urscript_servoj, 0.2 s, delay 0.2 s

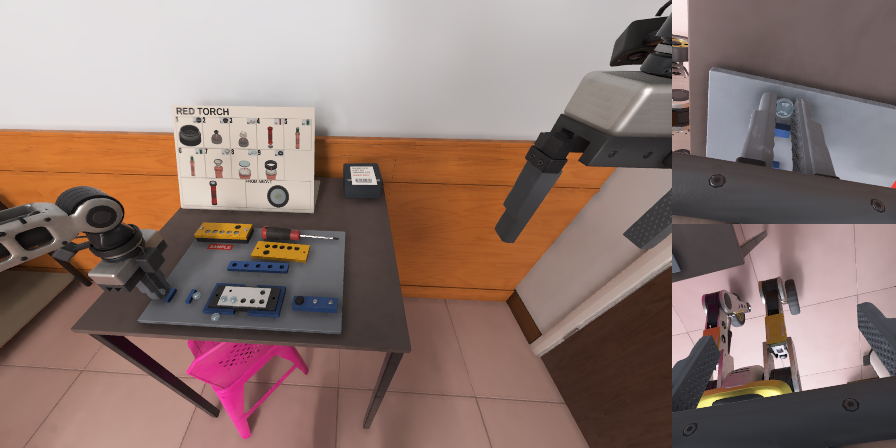R joints 129 57 -92 123 -55 103 -110, 301 -205 313, 0 0 -100, 0 -100 0, 110. L joints 49 75 -60 104 78 -82 117, 389 394 31, 0 0 -100, 100 0 0, 14. Torso joints 380. Base. Camera 124 5 462, 75 5 -66, 6 -100 0
servoj([2.2478, 0.9945, -1.6093, 2.1500, -0.9616, 1.7998, -1.9203]) # right
rq_move(0) # right
servoj([0.8591, 1.3142, -1.0558, 1.8154, 1.3642, -1.4383, 2.0403]) # left
rq_move(224) # left
set_torso([0.380])
set_base([0.000, 0.000, 0.0000])

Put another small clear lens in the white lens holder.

servoj([0.8763, 1.3224, -1.0405, 1.8282, 1.3794, -1.4683, 2.0428]) # left
rq_move(235) # left
set_base([0.000, 0.000, 0.0003])
